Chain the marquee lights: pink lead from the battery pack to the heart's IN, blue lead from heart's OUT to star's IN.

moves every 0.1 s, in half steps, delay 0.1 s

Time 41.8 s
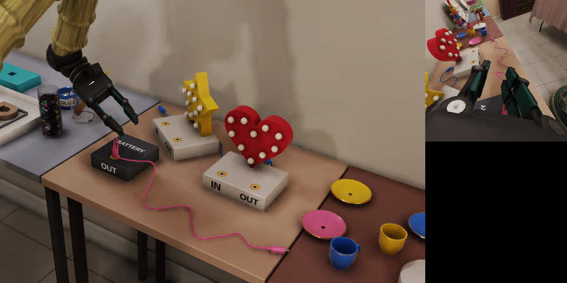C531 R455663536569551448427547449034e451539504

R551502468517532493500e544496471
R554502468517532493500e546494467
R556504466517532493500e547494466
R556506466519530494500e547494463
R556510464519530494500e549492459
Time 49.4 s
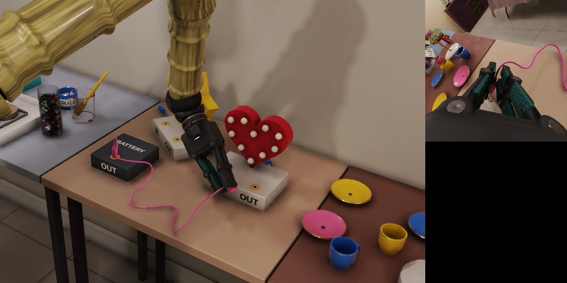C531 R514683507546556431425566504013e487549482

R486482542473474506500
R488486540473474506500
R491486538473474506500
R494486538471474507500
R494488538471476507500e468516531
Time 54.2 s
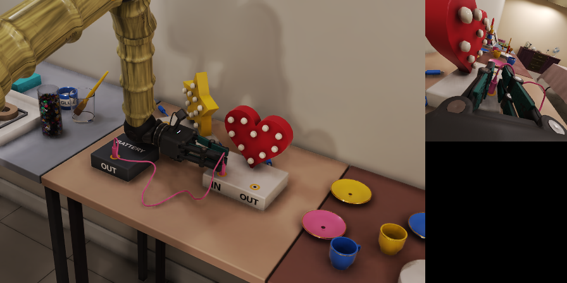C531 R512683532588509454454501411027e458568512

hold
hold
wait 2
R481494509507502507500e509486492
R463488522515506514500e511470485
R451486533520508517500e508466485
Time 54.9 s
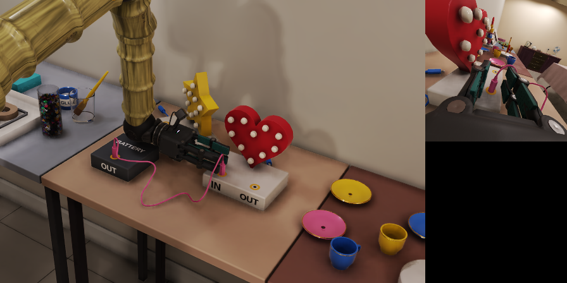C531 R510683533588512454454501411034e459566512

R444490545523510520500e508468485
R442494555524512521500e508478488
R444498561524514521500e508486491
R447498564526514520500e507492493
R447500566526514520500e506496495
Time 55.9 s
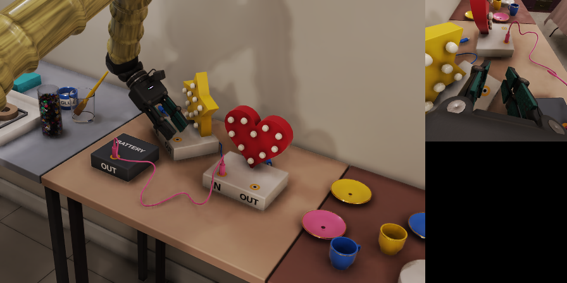C531 R480680568561565455430518431034e462561508

R464504577526512520500e507520502
R470506578526512520500
R474506579529512520500
R478508581529512520500
R483510580529510520500e511532503
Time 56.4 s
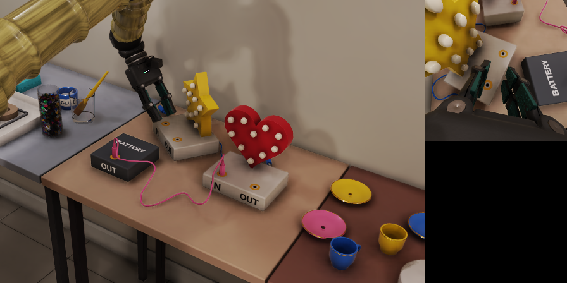C531 R472681588544583466420519443034e462566510

R488512580529510520500e514536501
R494516578529510520500e513538502
R498520576529510520500e511542503
R501526574529510520500e511544501
R505530565529510520500e518550500
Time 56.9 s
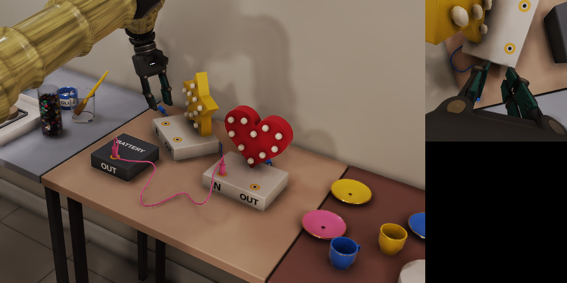C531 R469684610524596485411516457034e464577511

R508532557529512520500e520546498
R508530539523510517500e520534493
R503526521516506512500e519524491
R500516508510504505500e513512494
hold
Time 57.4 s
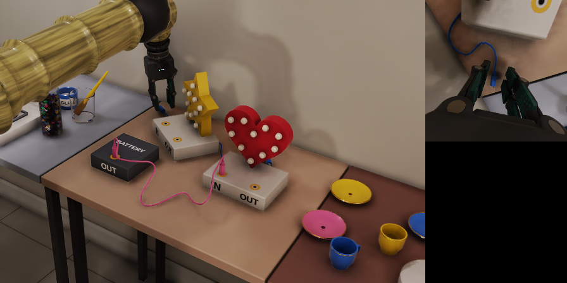C531 R471692623508600504405509469034e468587510

hold
hold
hold
hold
R501510499501502501500
R503520500
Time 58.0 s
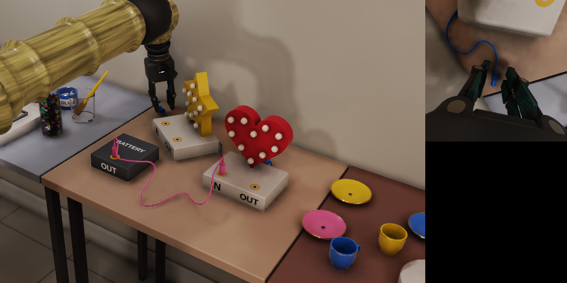C531 R471692623508600506405509470034e469588510

R501524501
R499522501500502500500
R499514499
R500508500
R500506500
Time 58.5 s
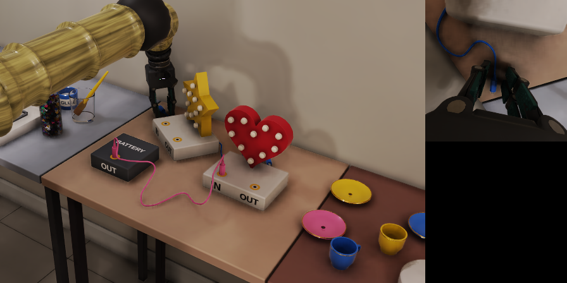C531 R471698623507600506405509471034e468591510

hold
R499504499500500500466
hold
R500504500
hold
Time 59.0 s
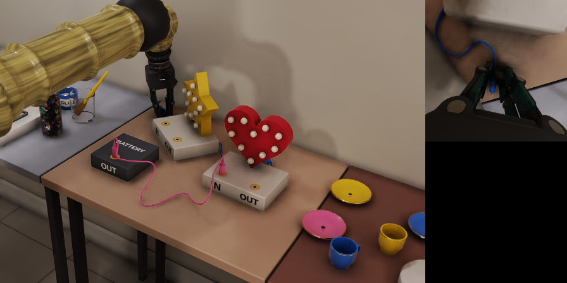C531 R471699623507600506405509471015e468592511

hold
hold
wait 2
R500482497496492496500
R500462494491484490500
R501448486485480484500
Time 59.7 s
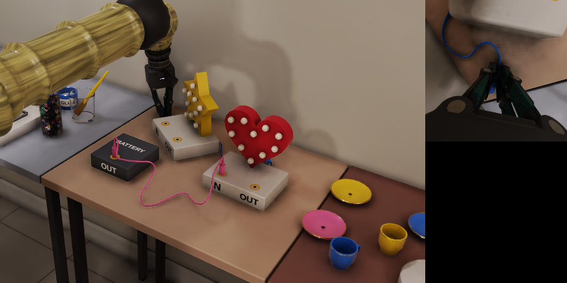C531 R472696623509599505406510467013e468591511

R497446476481476479500
R499450466480476478500e484452503
R501454459477478477500e486454499
R501462453477480477500
R498466453477480477500
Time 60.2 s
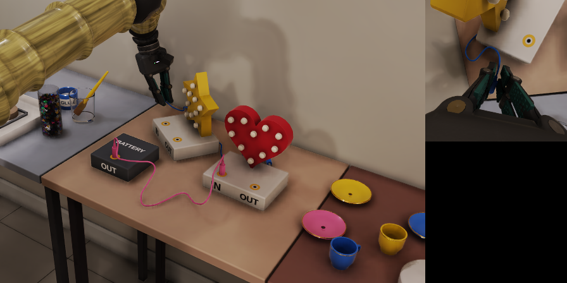C531 R471683614529595492419520445013e464578511

R500472452474482477500
R504474453474482477500
R505480458476480476500
R505484461479478476500e476474506
R505486466480476478500e480482507
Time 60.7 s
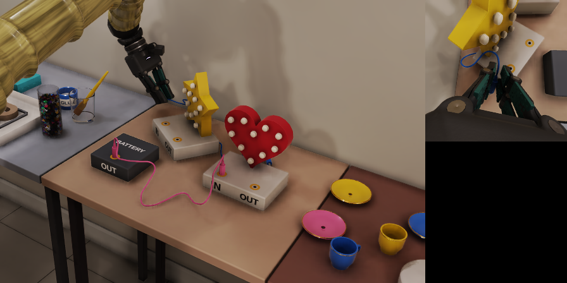C531 R472677602551583480436522427013e458567512

R504488475481476479500
R505492482486472478500
R504492486487470479500
R501494489488470481500
R502494493493468483500e482476500
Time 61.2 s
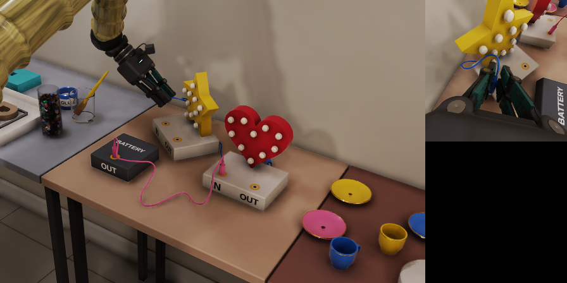C531 R473674596571568485462520410013e451560513

R500496494494468481500
R498498494494470481500
R496496496493470480500
R496496496493470480500e473486506
R495500494493472477500
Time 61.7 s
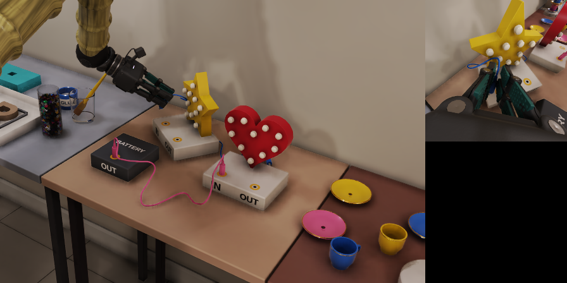C531 R473673595585553505494518402013e444554514

R495502494494474473500
R493504498495478470500
R493506498493484468500e449524524
R496508498493490466500
R499510499496494463500
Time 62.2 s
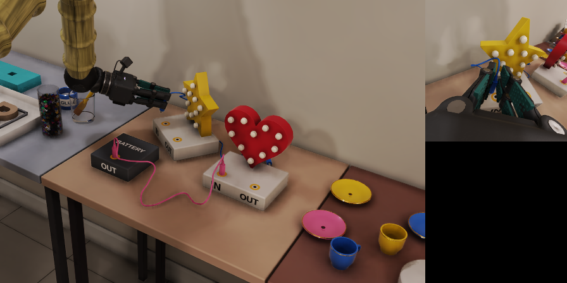C531 R472675594593530520518509402013e432555519

R496510501496498466500e450554528
R496510501496500471500e466552522
R500508500498502480500
R501506501501502486500
R499502501
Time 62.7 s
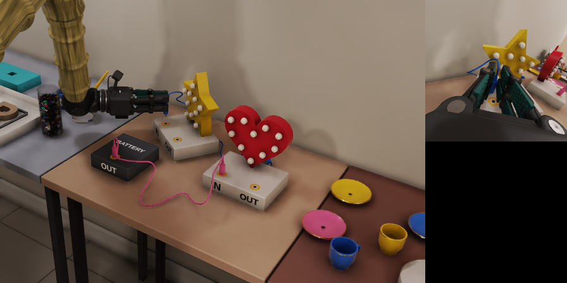C531 R472677594598505520520501402013e420568525

hold
hold
R501500499
hold
hold
hold
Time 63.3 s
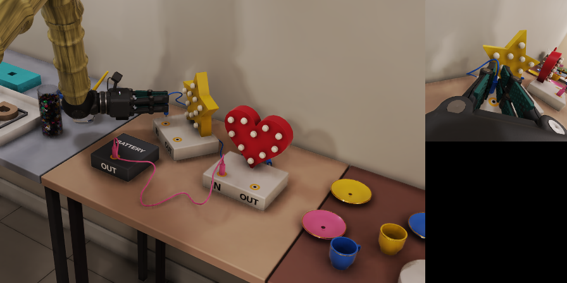C531 R472678594598504520520501402013e419570526

R499504487
R498510477
R498512483499500499500
R499512493
R499512499
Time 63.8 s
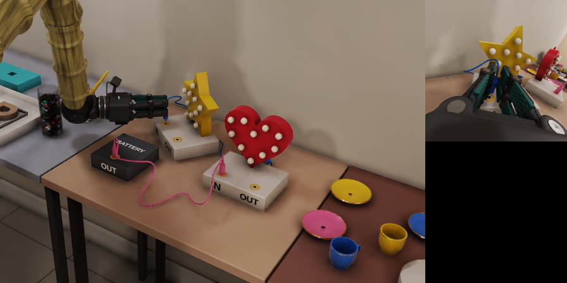C531 R472680590598503520520500402013e419571526

R499512499
R499514499
R499516499
R499520499e507516502
R499522501
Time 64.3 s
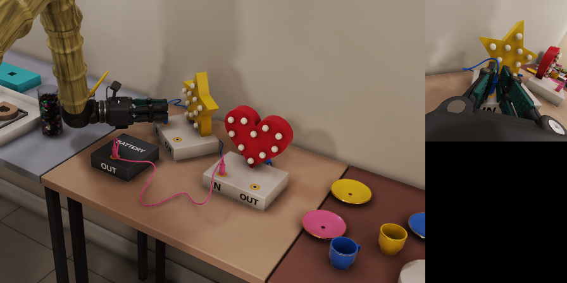C531 R472683590598502520520500402013e418573527

hold
hold
hold
R499504499
R499500499
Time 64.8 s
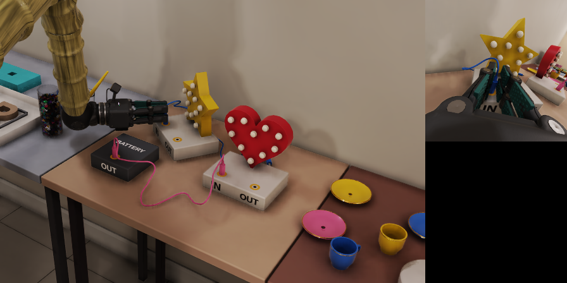C531 R472684590598502520520500402013e419575527

R499498499
hold
hold
R497498500500500500521
R497500500
hold
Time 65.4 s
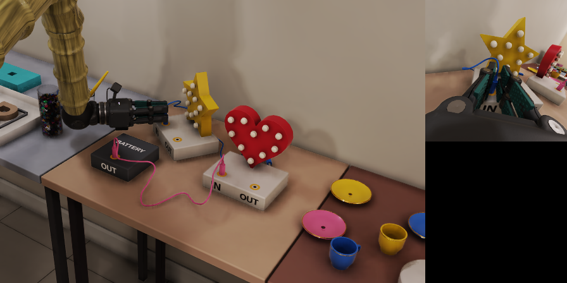C531 R472684590598503520520500402013e419574527

hold
hold
hold
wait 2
R493480495498494507500
R484458491494486514500e511420479
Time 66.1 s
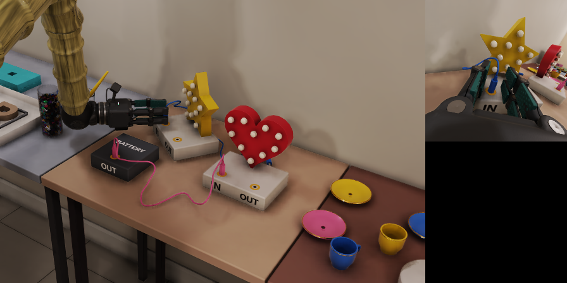C531 R472684590598503520520500402034e419574527

R485438486490480519500e519392467
R494432484487476522500e525380456
R504428483485474522500e533376444
R514428482482474519500e539382436
R524426484481474517500e547388429
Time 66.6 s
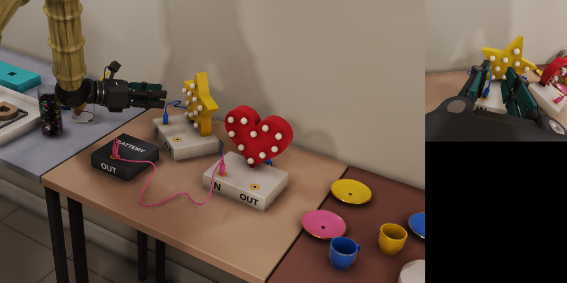C531 R469668587590522538540496408034e424546517

R532426485479476516500e551394422
R545430484478476514500e554406420
R557434486477474513500e556416415
R566444487475476511500e556430418
R572452487474476510500
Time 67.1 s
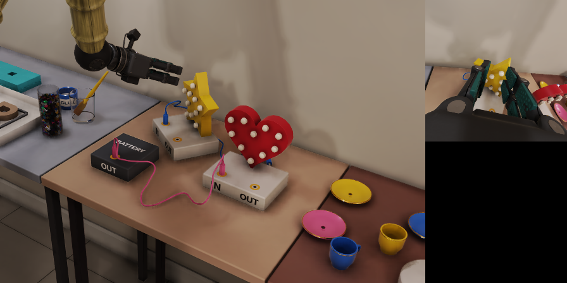C531 R479649583574543552562486423034e438518496

R576462486475476509500
R582470486474476507500
R584482486473476508500
R582494486473478508500
R580508485473478508500
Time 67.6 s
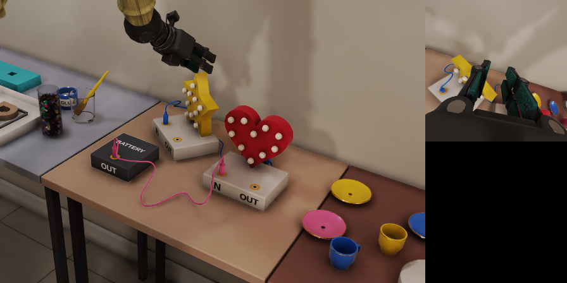C531 R501639579557562554580475445034e448507479

R576518483472480511500
R572528481472480511500
R568536483472480511500
R563544484471482512500
R557552486471484512500
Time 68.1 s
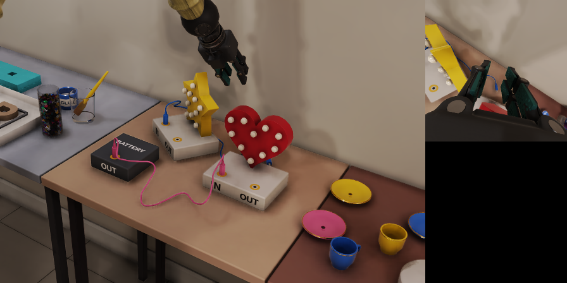C531 R522646574539580545591473470034e443512488

R550560487469484514500
R547564487471484515500
R543568488471486515500
R540574488471488515500
R534578493471488515500
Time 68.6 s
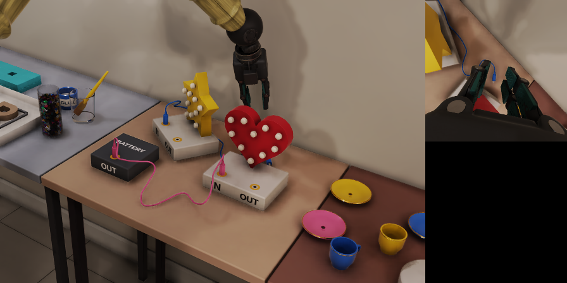C531 R537663570520595525598481492034e444535505

R530578495471488515500
R526586496471488515500e532628536
R520588498474490515500
R511578501479492513500
R507554499488496505500e519574510
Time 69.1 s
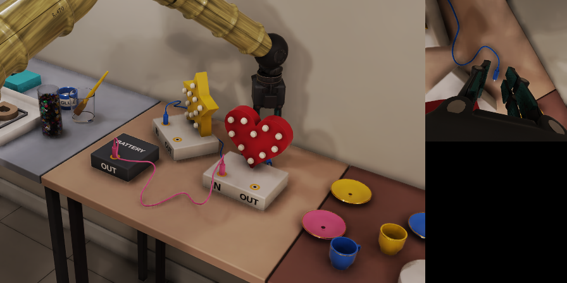C531 R545688569502600497600498507034e457573514

R500528500496498501500e498544510
Re492520509
hold
hold
hold
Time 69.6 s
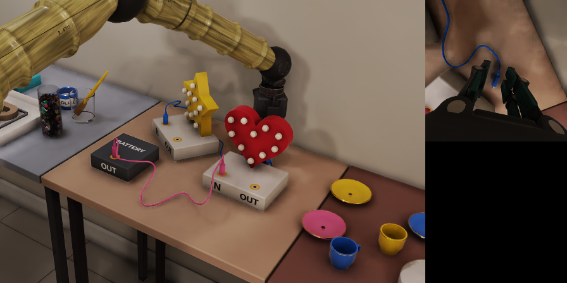C531 R546694569500600493600500508034e456579516

R501510499500498500500
R504520499
R506526500
R503524500
R500516500
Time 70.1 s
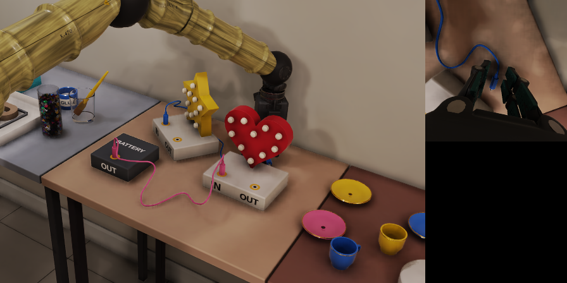C531 R547697569500600493600500509034e457582516

R499508501
R500504500
R500504500
R499504499500500500466
hold
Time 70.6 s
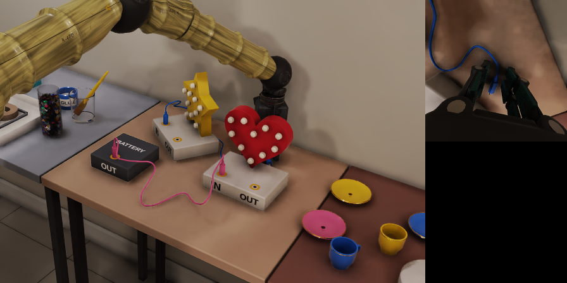C531 R547700569500600493600500509034e458585516

hold
hold
hold
hold
R499486501508498503500
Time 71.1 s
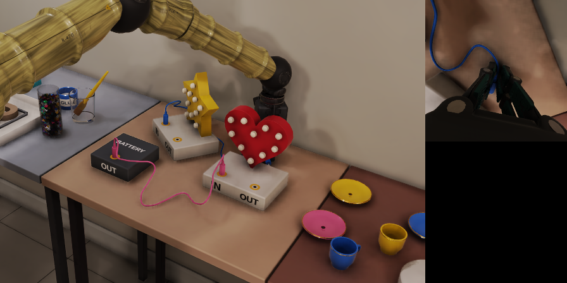C531 R547700569500600493600500509013e458584516

R496466504519494507500
R485442508528494510500
R474428513532492512500
R463418519531492510500
R455416519528492510500
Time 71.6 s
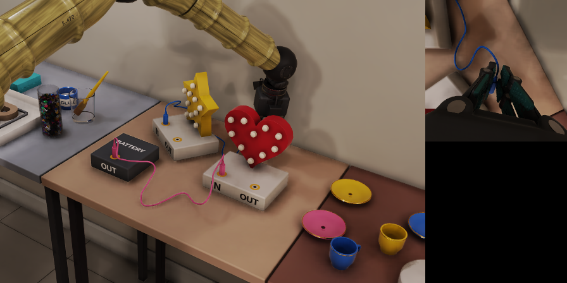C531 R543687571493599516599505516013e460567511

R448414517528490510500e505396455
R441416512525492510500e504400451
R436418503524494508500e499402448
R432420496522494507500e499404442
R430424485521494508500
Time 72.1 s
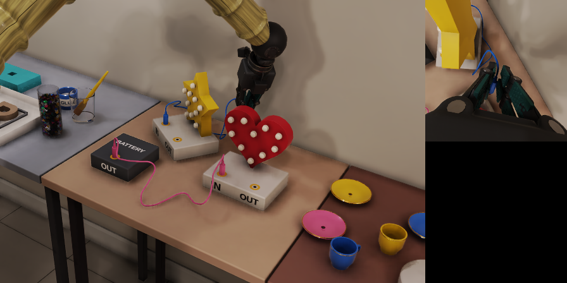C531 R527664575484591539597506524013e460539499

R429430472522494510500
R432442454525496513500
R437452438526496514500
R452470422526498514500
R468488413527500516500
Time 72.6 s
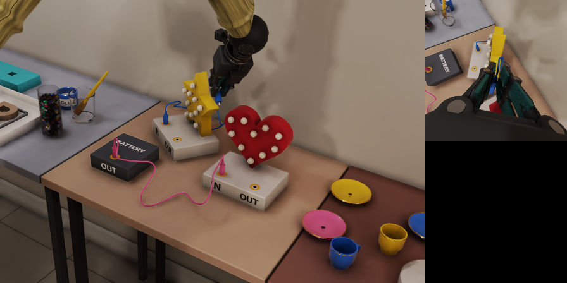C531 R509648563475578558595508529013e466515474

R485508411526500517500e602506371
R502522412525500516500e603530381
R517534420525502513500e606550384
R527540425526502511500
R537544427526502511500
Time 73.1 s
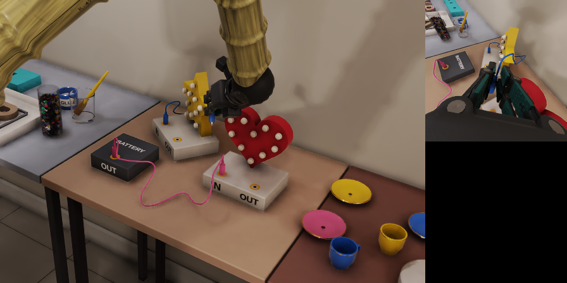C531 R508652541468557575594513531013e493518439

R546550432526504509500
R552554438528504507500
R556556445529504506500
R557556452530506503500e561616419
R555556459533506500500
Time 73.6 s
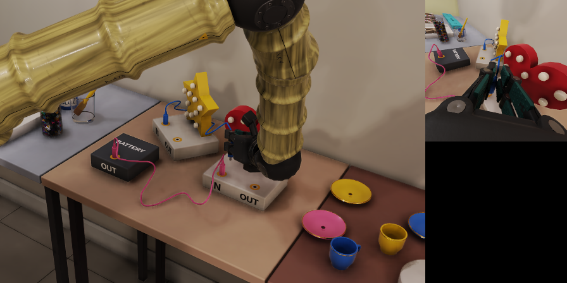C531 R522666523467533589595511531013e516543413

R546546470531506499500
R532534482527506497500
R516520491520506495500
R503510495514504495500
R494500500509502498500
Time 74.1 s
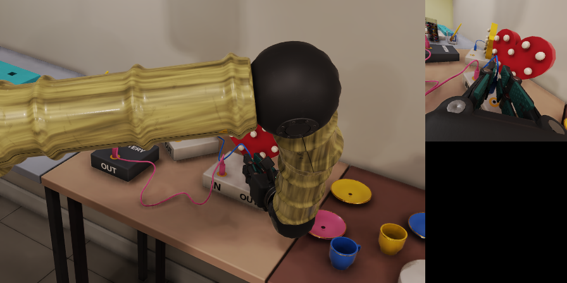C531 R533677517473511596596502527013e525570398

hold
hold
R494498502500500497500
hold
R496500501
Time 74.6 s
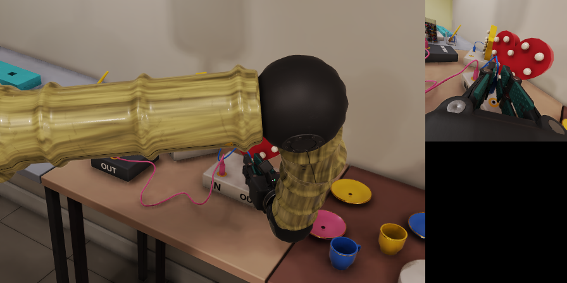C531 R532677517474508596596500527013e526572396

hold
hold
hold
hold
hold
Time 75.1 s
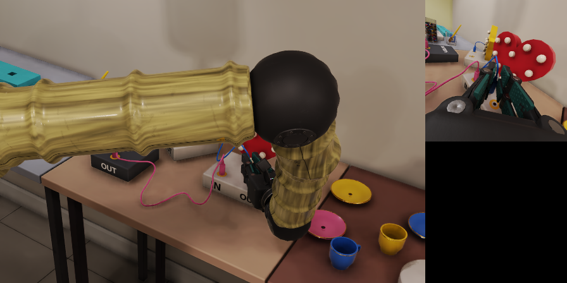C531 R531676517474508596596499527013e526573396

R506506495
hold
R501500499
hold
hold
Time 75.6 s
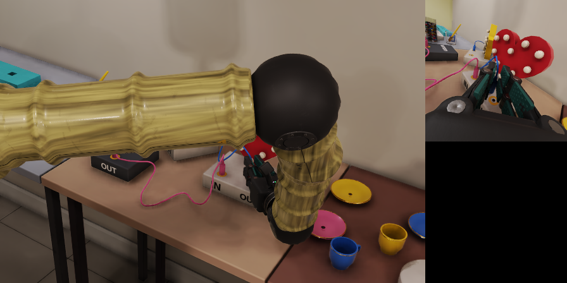C531 R533678516474508596596500527013e526573396

R505500503
R518504502499502501500
R515508502
R506510500
R501512499
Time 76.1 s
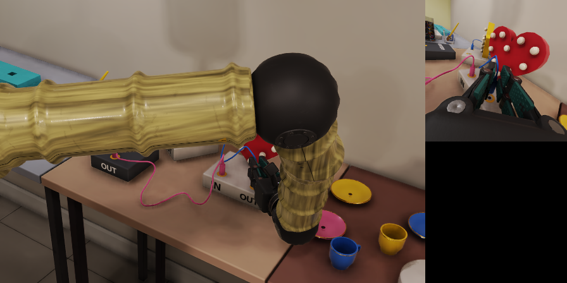C531 R536679517474509596597501526013e526574398

R501512499
R501514499
R501516499
R500522500499500499500
R500526500
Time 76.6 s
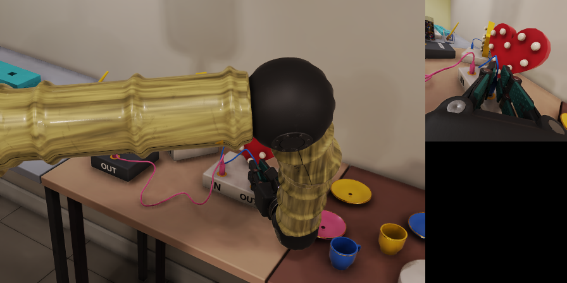C531 R536681516474507596597500526013e527577399

R499522501
R497512500
hold
hold
R499504501
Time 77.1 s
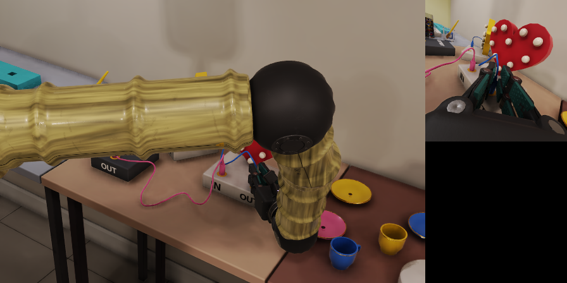C531 R536683516475507596597499526013e527578400

R499498501
R499496501
hold
hold
R499498501500500500521
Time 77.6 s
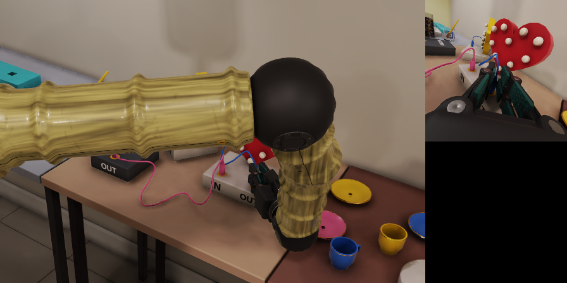C531 R536683516474509596597500526013e527577400

hold
hold
hold
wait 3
R497498500
R496496501
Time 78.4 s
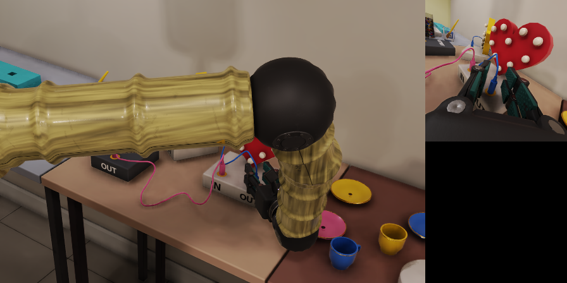C531 R536683517474509596597500526034e527577400

R494496502e500504492
Re500504492
R497498500
hold
hold
R504486483498494504500
